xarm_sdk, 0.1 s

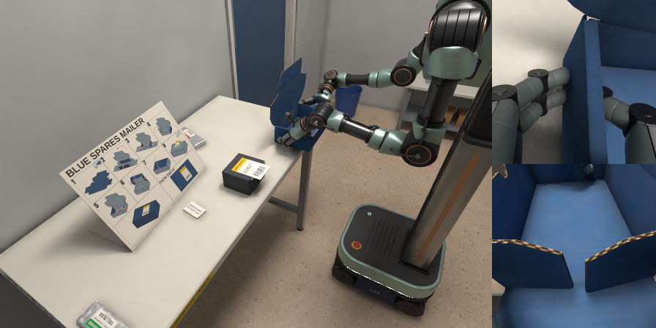R 492 -17 36, 0 94 -34, 100 0 0, 126, tips 0 -87 136, 12 91 135, -12 88 136. L 524 207 40, 67 -16 -72, -2 -98 19, 5, tips 0 9 142, 12 -11 144, -12 -14 145. Base. Camera 85 1110 750, 44 -62 -64, -84 -54 -6
right.set_servo_cartesian([492.5, -17.4, 36.4, 179.9, -69.9, 90.3])
right.set_gripper_position(850)
right.move_thumb(0.0, -86.5, 136.2)
right.move_index(11.5, 91.1, 135.4)
right.move_middle(-11.5, 88.4, 136.2)
left.set_servo_cartesian([524.4, 206.7, 39.9, 165.0, -41.5, 9.0])
left.set_gripper_position(31)
left.move_thumb(0.0, 9.1, 141.9)
left.move_index(11.5, -11.5, 144.3)
left.move_middle(-11.5, -13.9, 144.9)
base.move(0.0, 0.0, 0.0)

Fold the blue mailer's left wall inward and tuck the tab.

right.set_servo_cartesian([492.4, -16.1, 36.7, 180.1, -70.0, 90.1])
right.move_thumb(0.0, -84.1, 137.4)
right.move_index(11.5, 89.4, 136.5)
right.move_middle(-11.5, 85.8, 138.3)
left.set_servo_cartesian([523.9, 206.4, 41.0, 163.1, -41.3, 10.2])
left.set_gripper_position(0)
left.move_thumb(0.0, -4.8, 134.2)
left.move_index(11.5, 2.3, 139.0)
left.move_middle(-11.5, 3.3, 138.2)
base.move(0.0, -0.1, 0.0)
